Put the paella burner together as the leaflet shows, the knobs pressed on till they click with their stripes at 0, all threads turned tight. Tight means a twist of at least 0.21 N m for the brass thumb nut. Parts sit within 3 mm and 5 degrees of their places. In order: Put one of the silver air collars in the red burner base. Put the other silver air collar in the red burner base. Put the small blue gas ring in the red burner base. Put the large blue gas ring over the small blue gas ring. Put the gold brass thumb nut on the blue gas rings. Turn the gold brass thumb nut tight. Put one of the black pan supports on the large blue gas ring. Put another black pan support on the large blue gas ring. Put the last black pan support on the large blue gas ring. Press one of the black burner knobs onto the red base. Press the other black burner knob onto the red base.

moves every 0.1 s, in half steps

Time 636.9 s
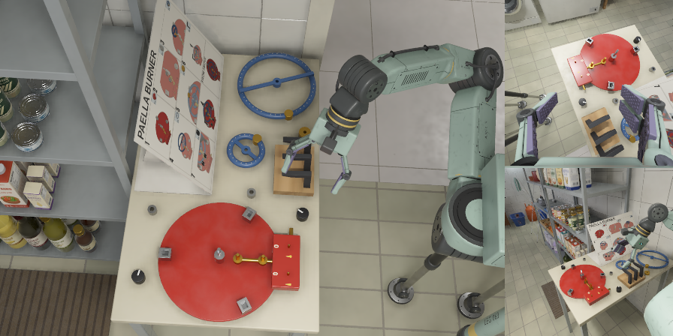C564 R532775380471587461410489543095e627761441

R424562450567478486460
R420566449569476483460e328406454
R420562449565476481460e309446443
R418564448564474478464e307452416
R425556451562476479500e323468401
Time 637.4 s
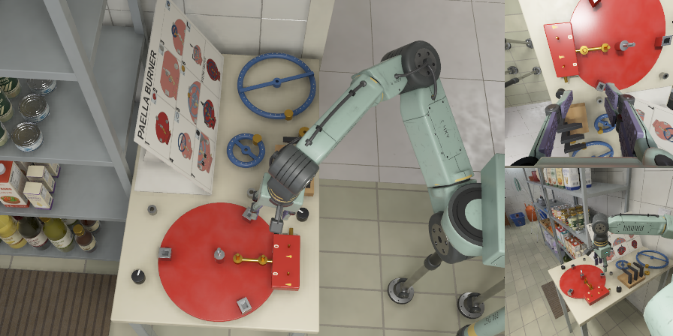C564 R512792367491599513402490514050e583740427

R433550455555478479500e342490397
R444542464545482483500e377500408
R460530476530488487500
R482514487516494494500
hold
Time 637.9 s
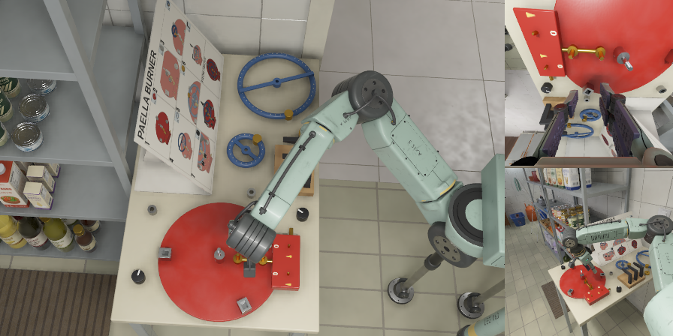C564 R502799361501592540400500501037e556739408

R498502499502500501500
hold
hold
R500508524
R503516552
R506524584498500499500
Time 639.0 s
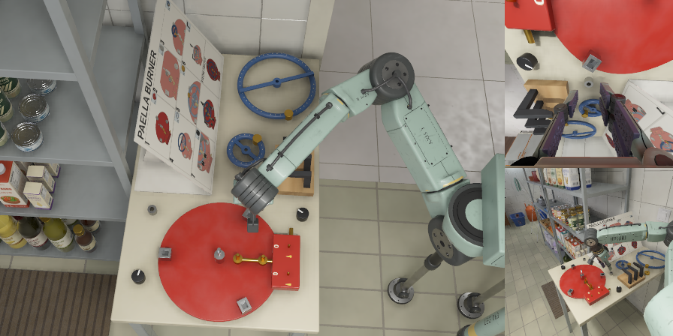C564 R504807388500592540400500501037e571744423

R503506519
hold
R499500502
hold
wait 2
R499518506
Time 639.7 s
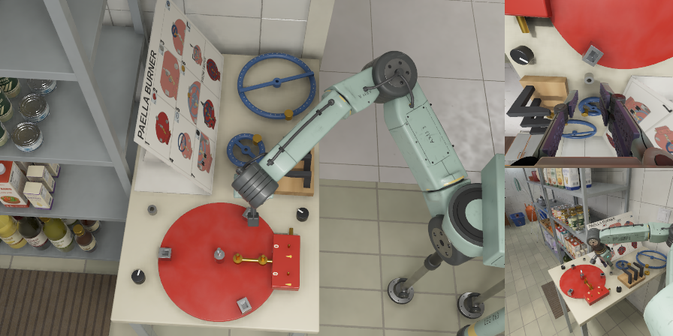C564 R504808391500592540400500501037e573745425

R499540513
R500558515e501524513
R501562513e500524511
R500548509e499520508
R500532504e498516505
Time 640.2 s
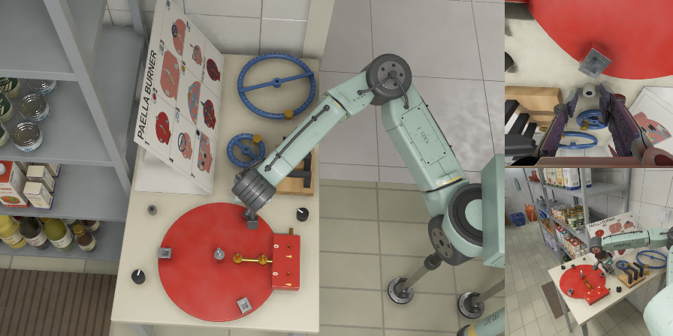C564 R504821394501592540400500501037e572750427

R500516500e498508504
Re501502503
hold
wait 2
R500500500500500500463
hold
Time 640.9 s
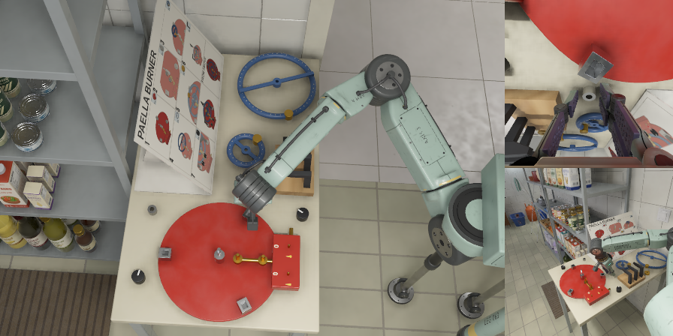C564 R504823394500592540400500501034e572751427

hold
hold
hold
hold
hold
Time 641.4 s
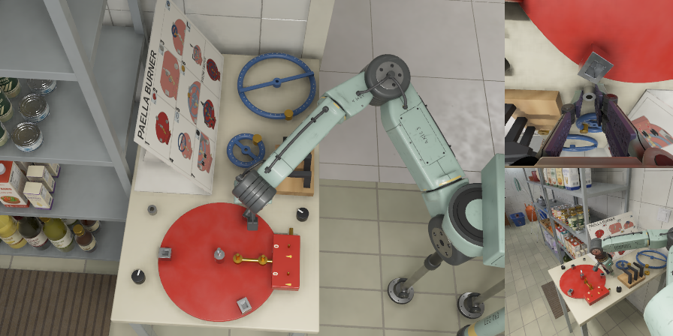C564 R504823394500592540400500501020e572751427

hold
hold
hold
R500478500500498500500
R501454494498494499500
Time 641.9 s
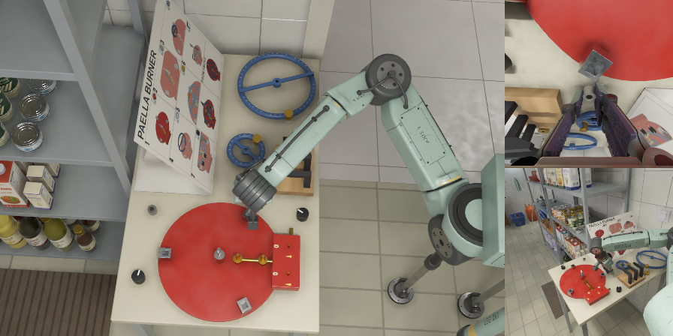C564 R504820394500592540400500500019e572751427

R506436472496480498500
R510436448495464498500e512470492
R514450425494448499500
R515472413494438499500
R516488411495434498500
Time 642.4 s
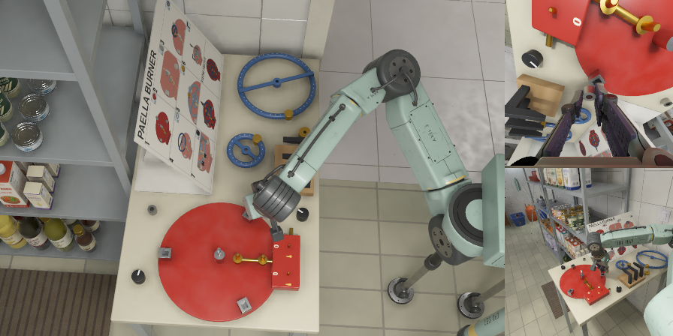C564 R507808377486593533408500461019e574746426

R517492409496434498500e487504494
R517492409499434502500e477520496
R517490407503434503500e463536494
R514494419505442504500e464532493
R513500431505452504500
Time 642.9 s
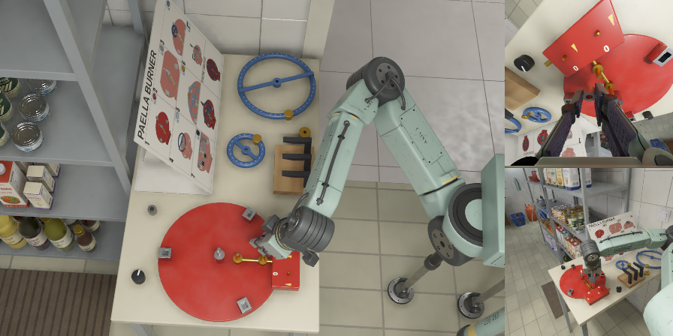C564 R511806355469592522442500418019e568751425

R509508456503468503500
R504514476501482503500
R501512492
hold
R500500500500500500500
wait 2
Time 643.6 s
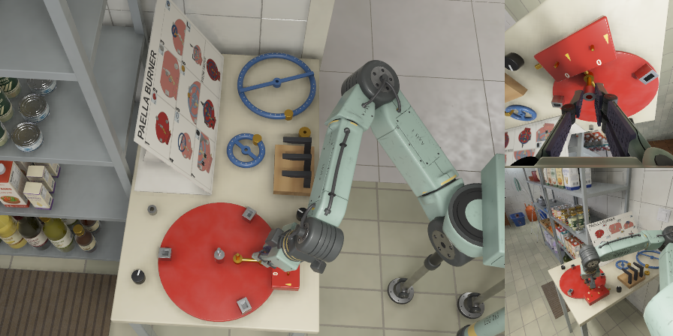C564 R512808350465592519453500412019e565753423

R499506502
R499512502
R499514502
R500512500
R500514500
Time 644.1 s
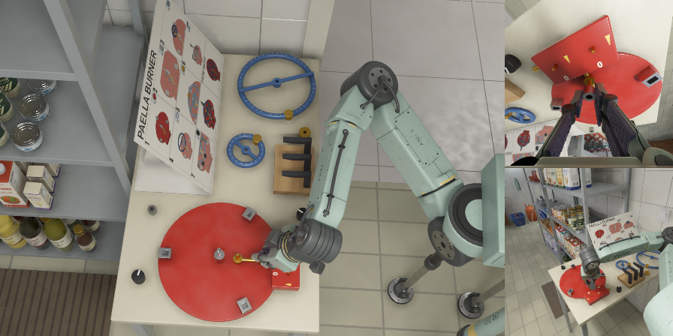C564 R511811351465592519452500412019e565754424

R500520500
R500524500
R500524500
R500520500
R500514500
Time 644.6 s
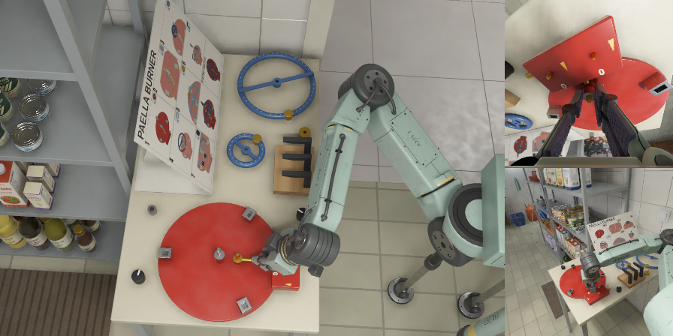C564 R511816351465592519452500412019e564757424

hold
R500502500
hold
hold
R500502500500500500510
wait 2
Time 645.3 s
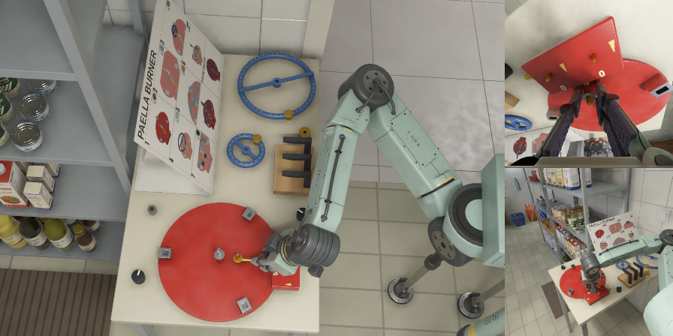C564 R511817351465592519452500412027e563757424

hold
hold
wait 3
R500474500500500500507e505484498
R497446501e511470496
R492414503e513464495
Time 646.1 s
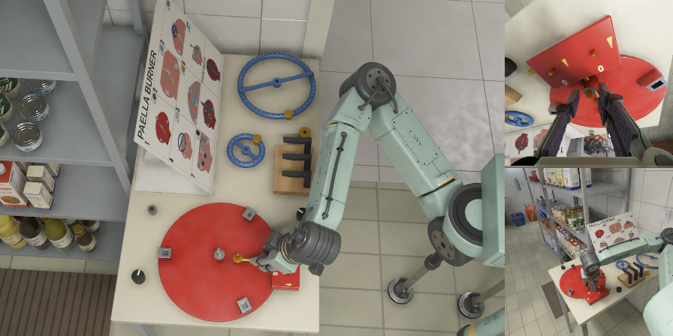C564 R511812351465592519453500412034e564754424

R481402509500502500500e512464492
R453416521500504500500e506472492
R425444535500508500500e496484489
R406484543500510500500e483502488
R398510546502510501500e476514489
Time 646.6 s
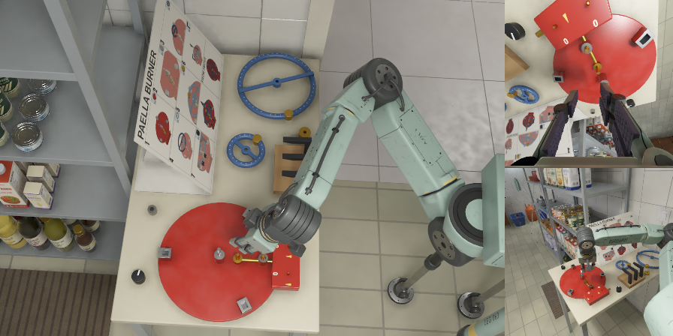C564 R498795357466592520448500414037e565749422

R396526547502508501500e471522487
R397528548501508503500e471522487
R397528548501510503500e466524483
R396528547501510503500e462522477
R396530546501508503500e459526473
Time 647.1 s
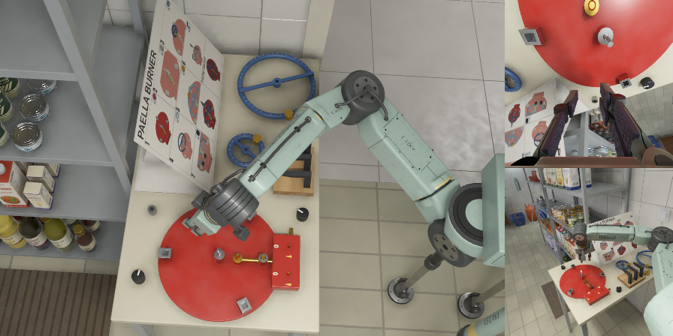C564 R472801369468592523442501419037e556755417

R398530546501508503500e458526470
R406526543501508503500e461526469
R417524538501508503500e464524468
R440518526e474516475
R461512518501502503500e483508484
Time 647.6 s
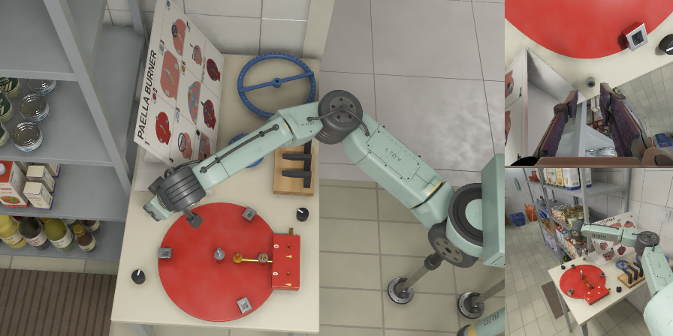C564 R450807380470592526436501423037e546760409

R482504507
R492502503
hold
hold
hold
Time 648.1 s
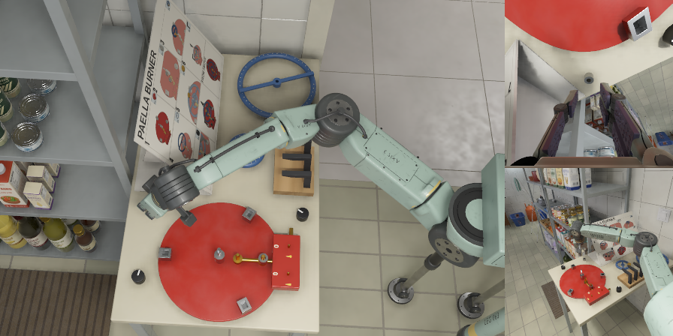C564 R447808381469591526436500423037e545761408

R496520505
R490540509500502500500
R487558510
R489562506
R494550504e498522504
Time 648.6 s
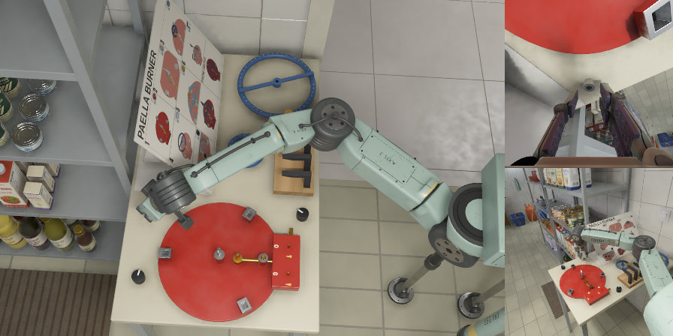C564 R445818382469591526435500424037e544767409

R499532502e504512506
R500514500e505504504
hold
hold
hold
hold
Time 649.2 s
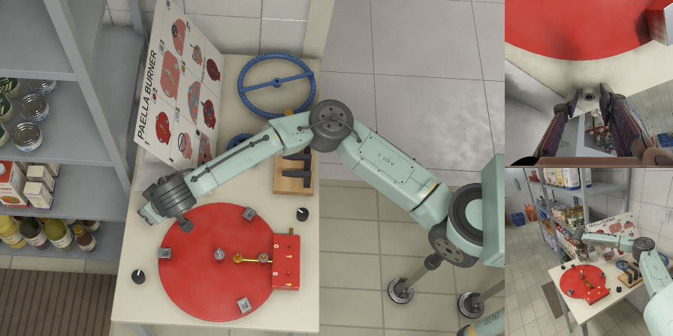C564 R445822383469591526435500424037e544768409

R500500500500500500463
hold
hold
hold
hold
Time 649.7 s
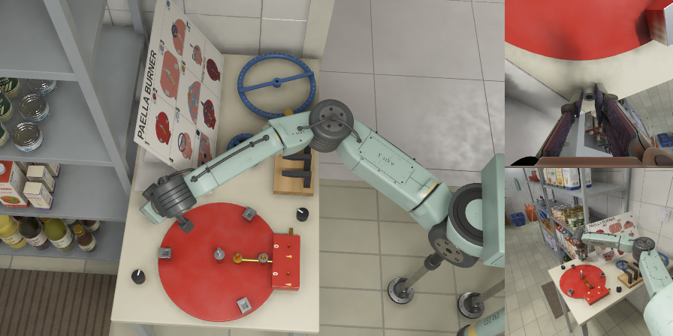C564 R445823383469591526435500424020e544768409

hold
hold
hold
hold
hold
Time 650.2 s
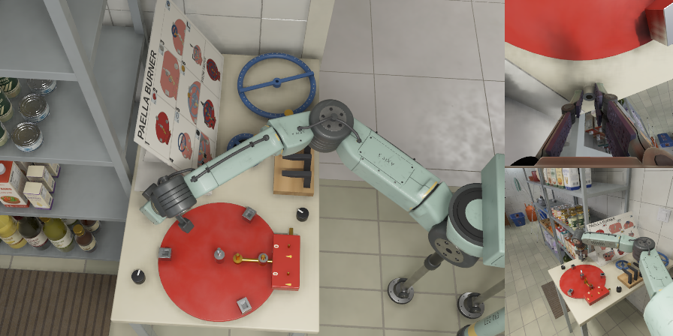C564 R445823383469591526435500424019e544768409

R505474498
R514450493500496500500
R541434477500490500500
R568438460500484500500e537458530
R586448451501480498500e544460535
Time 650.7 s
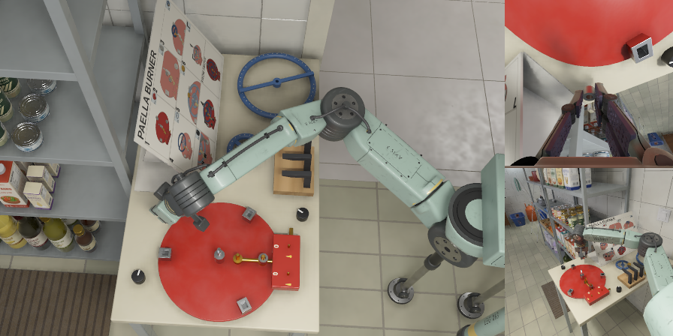C564 R455810377466591524442500418019e549762413

R592456447499478497500e543468532
R594462446499478497500e540474529
R598462443499478497500e541474527
R598462443499478497500e535474520
R598464443499478497500e532478517
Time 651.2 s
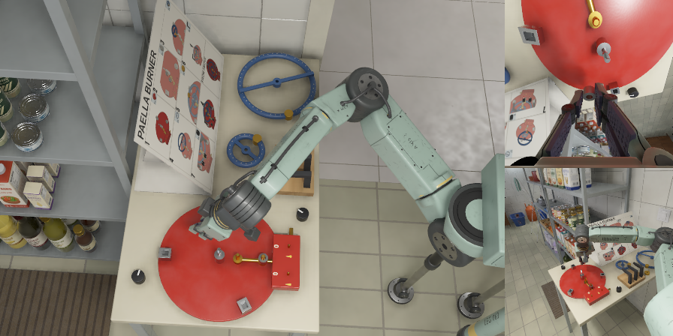C564 R479800362462591517459500409019e559755420

R598472443499476497500e528482515
R592486447501478498500e523488512
R572524458501482498500
R547558473499490497500
R519562487499496497500
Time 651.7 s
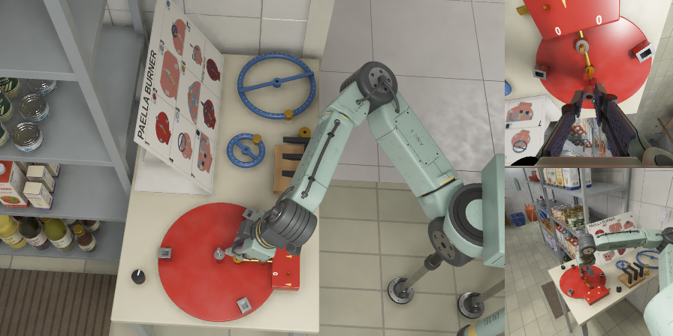C564 R497804352461591511473500404019e564754424

R506544496
R501520498
R500506500
hold
hold
R500500500
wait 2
R500506500
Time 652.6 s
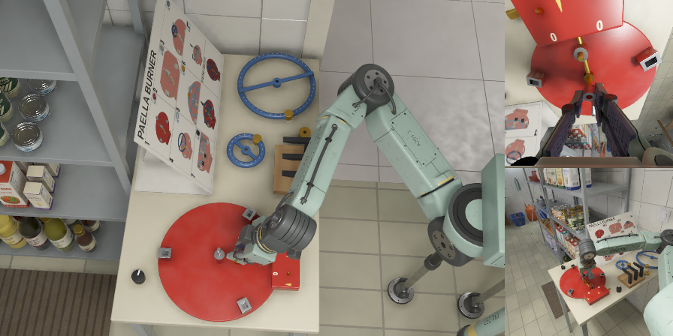C564 R497808352461591511473501404019e564757424

R499510502
R499514502
R500514500
R500516500e503500503
R500520500
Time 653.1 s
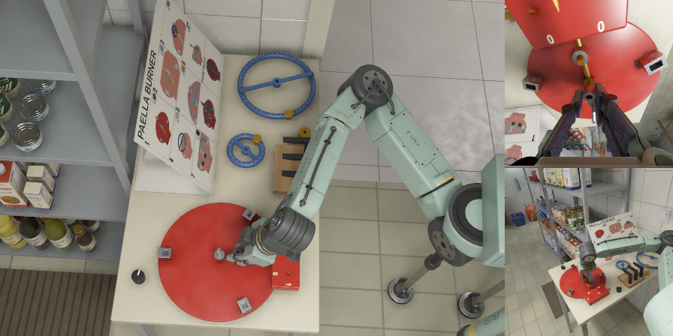C564 R497812352461591511473501404019e563759425

R502522501
R502524501
R500520500
R500514500
hold
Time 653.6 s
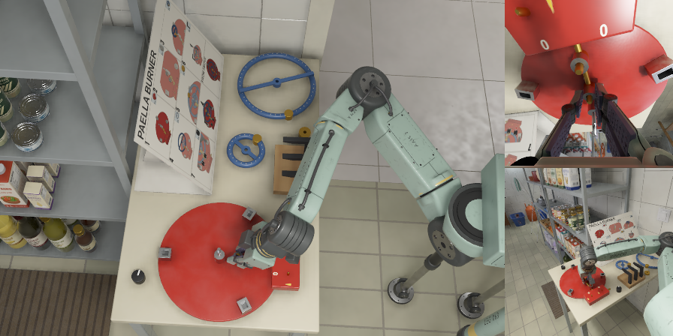C564 R497816352461591511473501404019e563761425

R500502500
hold
hold
R500502500500500500510
hold
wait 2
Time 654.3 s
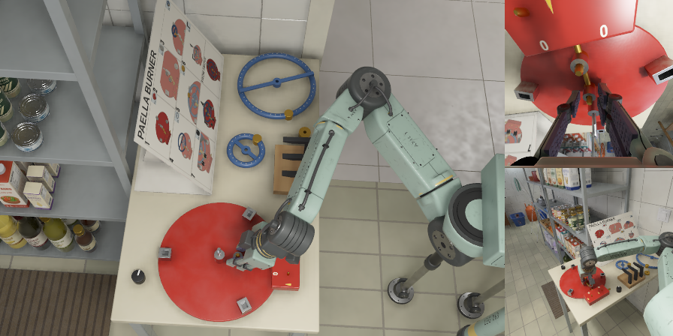C564 R497817352461591511473500404029e563761425

hold
hold
R499474502500498500540
R501450512500496500540
R505444544506488496540e539476520
R506454579511480494540e561484534
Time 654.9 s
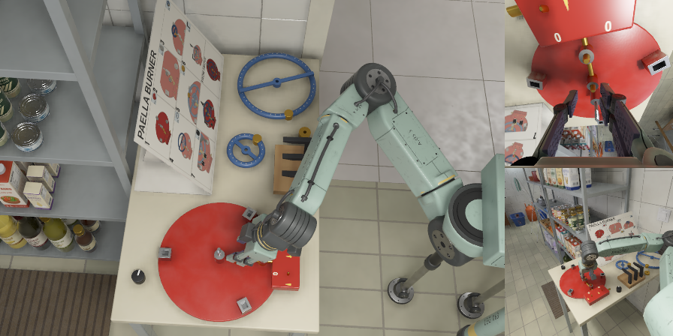C564 R498809355461592511477502403041e567758427

R509474603516474494540e575500542
R509492612517470492540e579512544
R509500616517468490540e579516540
R509500618517468490540e577516534
R511500617517470490539e573514528
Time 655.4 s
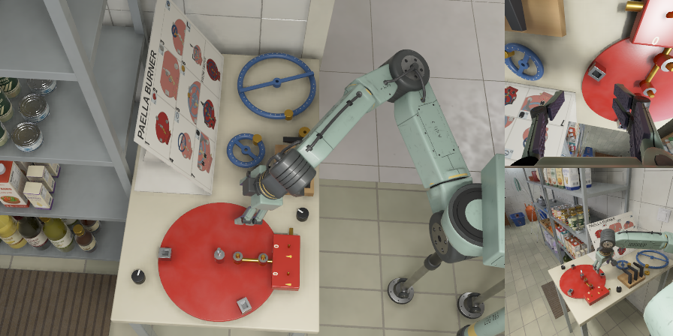C564 R500806384465593514504516401085e587761437

R511500617517470490500e568514524
R511502617517468490500e564516520
R509502616517468490500e559514515
R508500604515472491500e551506509
R508500594512476492500
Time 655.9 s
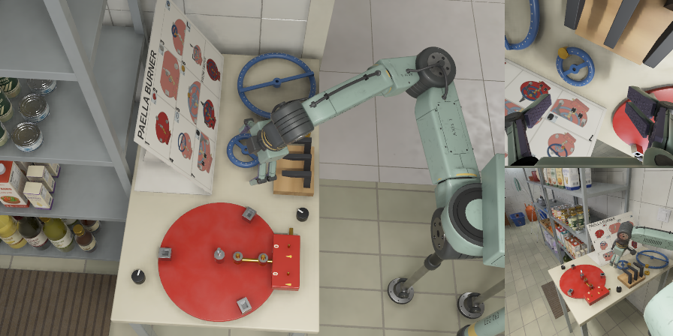C564 R503806413468593518532528409115e603764441

R507500569510482493500
R505500544508488497500
R500498520505494498500
hold
R500500500
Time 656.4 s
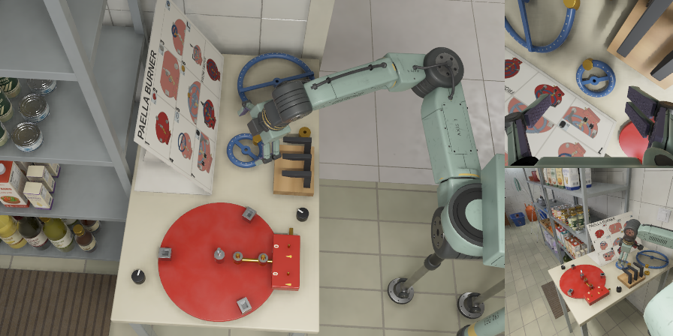C564 R504806423470593519542531415115e606765442

hold
hold
hold
R497510501496500494500
R495522502492500488500
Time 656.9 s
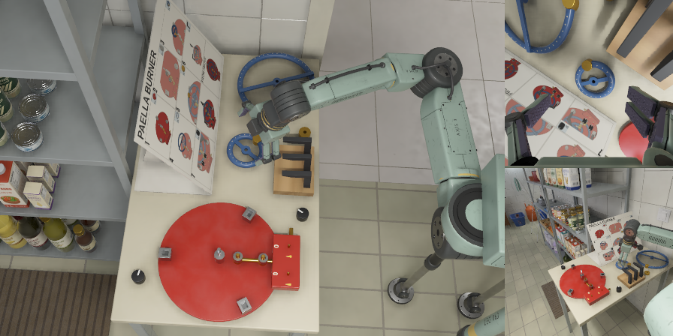C564 R504807423472594518542529414115e606765442

R489536504487500481500
R489546506483500475500e456512496
R489550506481500469500e444514493
R489550506483500470500e447516492
R491552505486500478500e455522493
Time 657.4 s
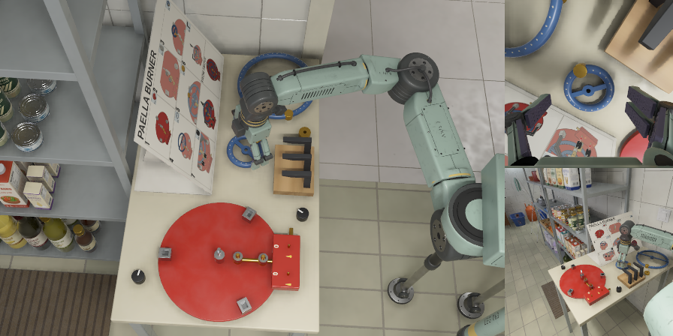C564 R501819425495600503546505412115e594769441

R494552504489500484500
R497542503495500491500
R499530502
R500514500
hold
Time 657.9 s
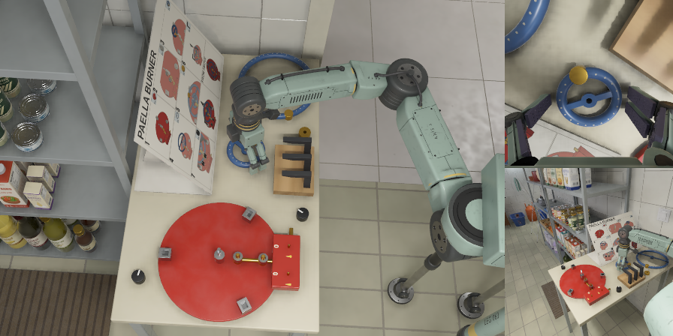C564 R501827425500600500546500411115e589774440

hold
R500500500
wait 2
R500500500500500500460
R500500500500500500460
R500500500500500500460
R500500500500500500460
